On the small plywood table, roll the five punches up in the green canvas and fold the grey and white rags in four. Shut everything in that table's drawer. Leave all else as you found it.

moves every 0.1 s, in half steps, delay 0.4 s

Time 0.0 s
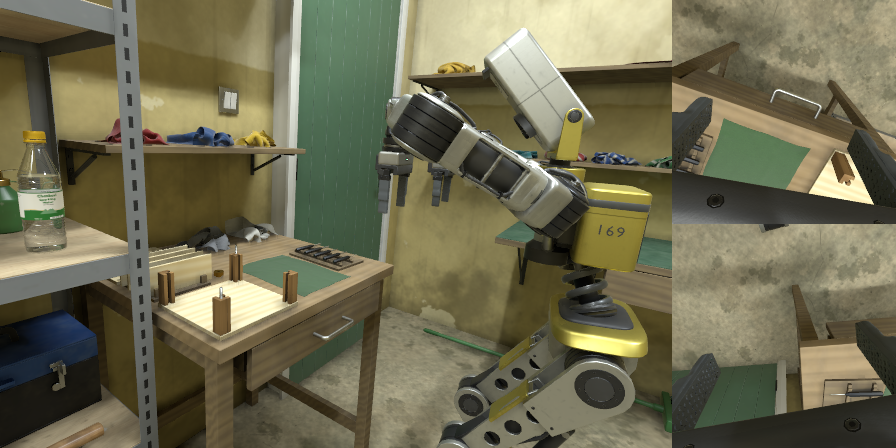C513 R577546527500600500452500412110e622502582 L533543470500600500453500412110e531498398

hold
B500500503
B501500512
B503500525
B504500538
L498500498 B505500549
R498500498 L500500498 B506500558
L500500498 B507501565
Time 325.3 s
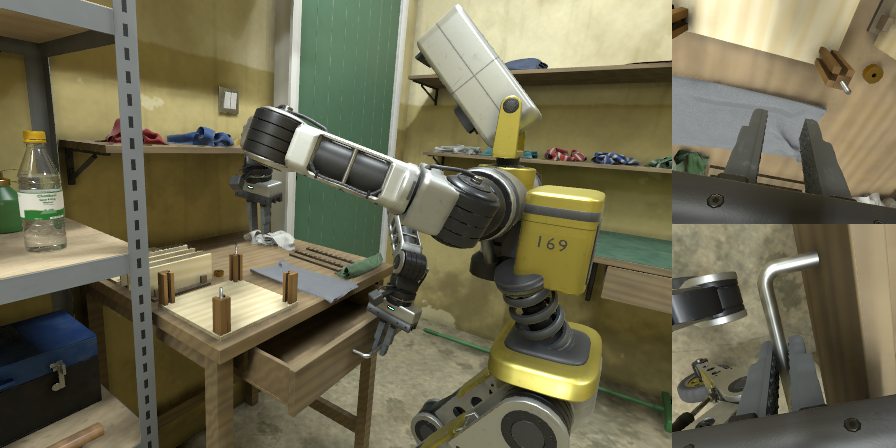C513 R530624450477597495421484559010e548541518 L454562478501599516417492555028e474506400

R541504470489502487500
R541504470489500487500
R539504471491500489500
R537502473491502489500
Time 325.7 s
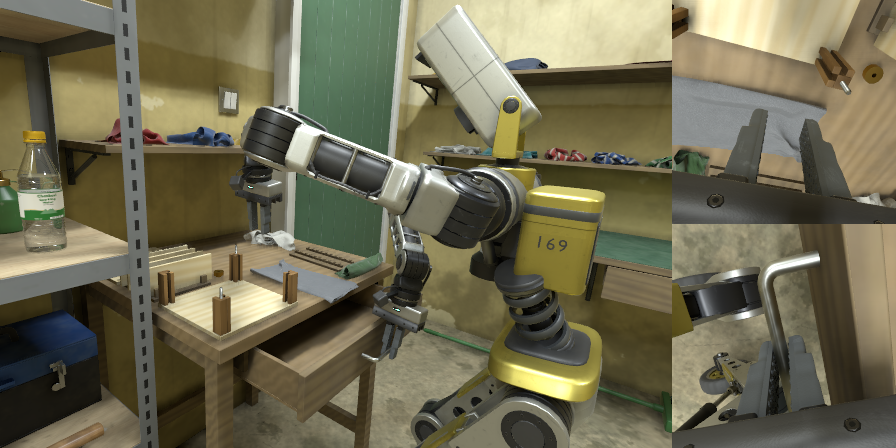C513 R535624446483598490420492559010e548543518 L454562478501599516417492555028e474506400

R532502477493502489500
R526502482495500493500
R522502484495500493500
R517502488
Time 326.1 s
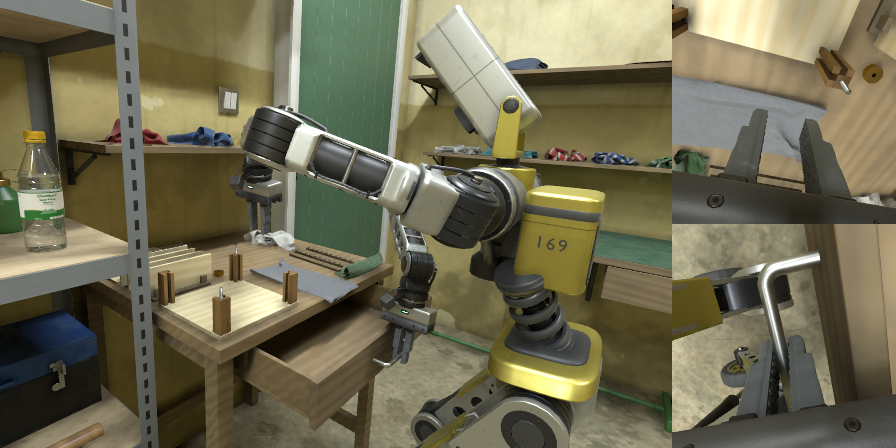C513 R542624441490598485419501559010e548545517 L454562478501599516417492555028e474506400

hold
hold
R500500500500500500500
hold
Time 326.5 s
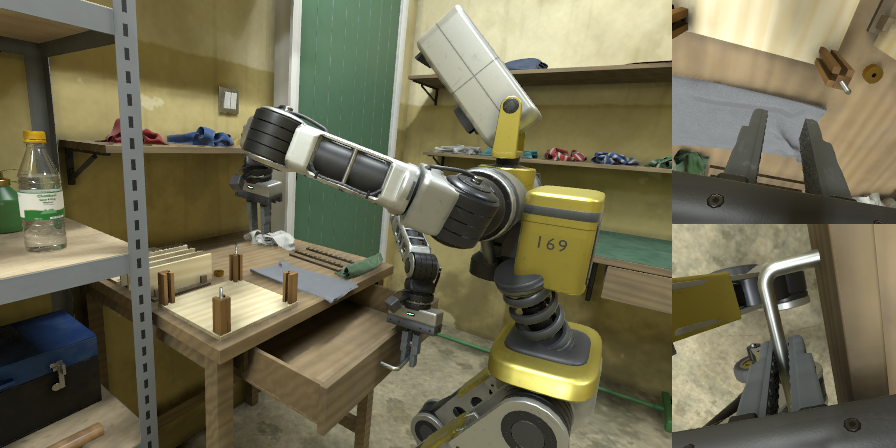C513 R545624439494598483420505559010e548546517 L454562478501599516417492555028e474506400

hold
hold
R500500500500500500517
hold
hold
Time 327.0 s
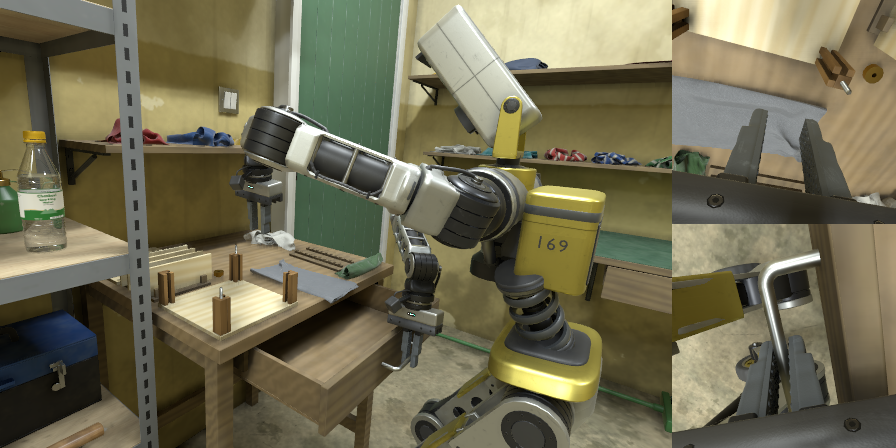C513 R545624439494598483419505559010e548546516 L454562478501599516417492555028e474506400

R500500500
hold
hold
hold
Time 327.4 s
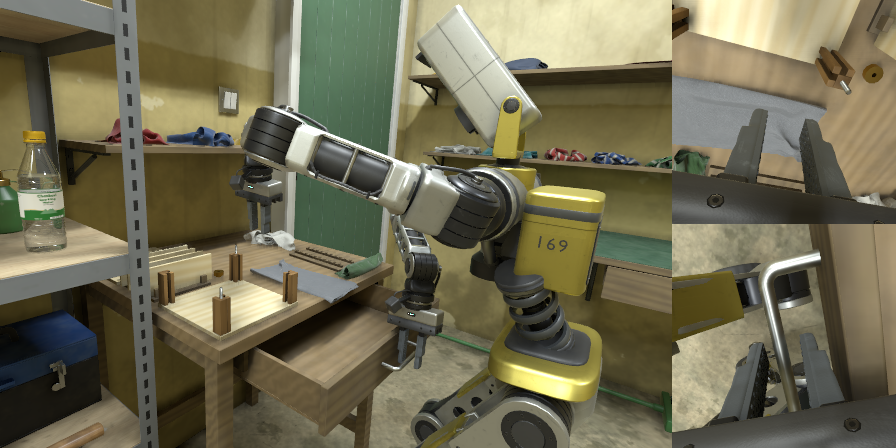C513 R545624439494598483419505559027e548546516 L454562478501599516417492555028e474506400

hold
R502500498498502498500
R502500498496502498500
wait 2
R504490500
R510476501
R508460505
R505446512
